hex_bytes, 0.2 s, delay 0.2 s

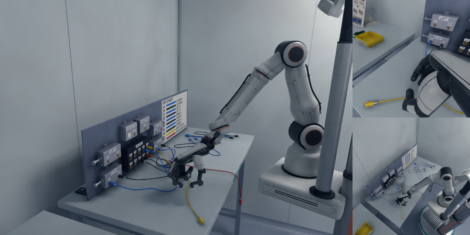R 45 553 969, -4 85 -52, -99 3 12, 11, tips 24 43 155, 25 90 157, 9 61 105, -14 57 94, -30 56 84. Base. Camera 1471, 0 26 97, 100 -1 0

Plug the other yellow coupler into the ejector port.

8E378E8E48C97D166EEAB800800800800800800800800800800800800800800800800800800
